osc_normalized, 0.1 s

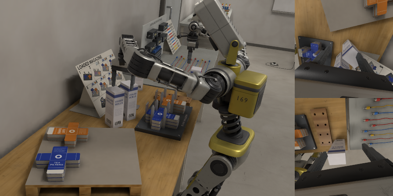R 410 -429 243, 0 0 -100, 40 -92 0, 110. L 454 235 240, -2 9 -100, 98 21 0, 82. Base. Camera -298 1323 771, 45 -80 -40, -85 -52 9

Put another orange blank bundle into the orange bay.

[0.000, 0.000, 0.000, 0.000, 0.000, 0.000, -0.99, 0.009, 0.094, -0.002, -0.010, 0.000, -0.116, -0.48, 0.000, 0.000, 0.000]
